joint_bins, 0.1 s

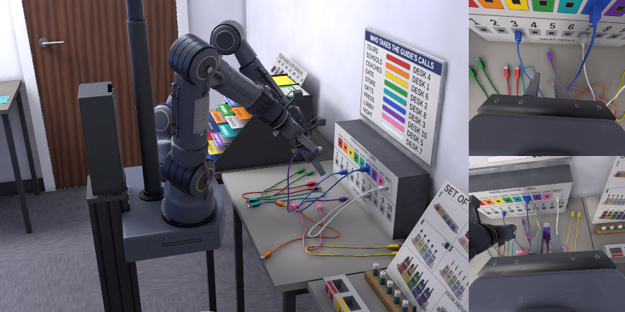R joints -39 4 -9 132 -80 34 87, 430 -127 294, 72 0 -70, 0 -100 0, 14. L joints -42 47 -24 108 -56 13 73, 525 41 128, 50 -3 -87, -5 -100 0, 28. Torso joints 531. Base. Camera -92 -1559 938, 18 90 -40, 98 -21 -3

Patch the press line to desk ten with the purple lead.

133 126 125 135 137 123 117 0 128 128 128 128 128 128 128 64 128 128 128 128
